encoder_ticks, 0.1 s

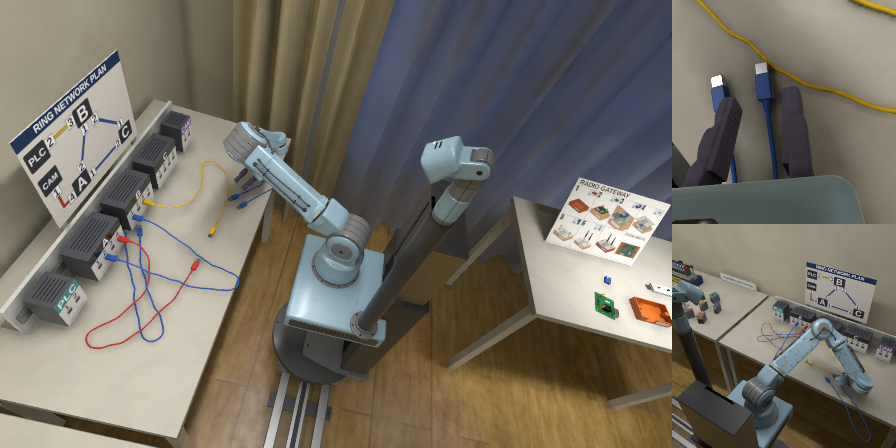R joints 13 66 -55 108 -43 -130 -117, 478 -248 58, 50 65 -57, 79 -61 1, 34. Torso joints 484. Base. Camera 195 689 1105, -8 -63 -77, -96 -15 22
2195,2794,1427,3278,1563,566,719,34,484,0,0,2048

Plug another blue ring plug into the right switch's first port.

2187,2797,1428,3287,1568,570,712,34,484,0,0,2048
